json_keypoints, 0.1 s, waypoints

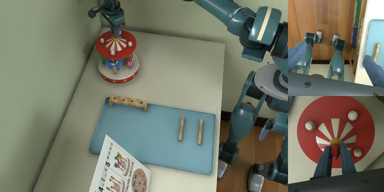R 71 -772 1012, -1 0 -100, -51 -86 0, 17. L 349 -46 1060, 0 0 -100, 0 -100 0, 110. Base. Camera 877 -272 1870, -53 -24 -82, -40 91 -1
{"right": {"points": [71.5, -772.8, 1131.7, 80.1, -756.6, 1011.7, 61.1, -788.1, 1011.8]}, "left": {"points": [349.2, -46.3, 1180.1, 349.2, -111.3, 1060.2, 349.2, 18.7, 1060.1]}, "base": [0.0, 0.0, 0.000]}

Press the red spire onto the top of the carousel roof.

{"right": {"points": [72.5, -772.7, 1121.6, 76.7, -763.7, 1001.6, 66.5, -780.9, 1001.6]}, "left": {"points": [349.3, -46.7, 1180.5, 349.3, -111.7, 1060.5, 349.3, 18.3, 1060.5]}, "base": [-0.1, -0.3, 0.001]}
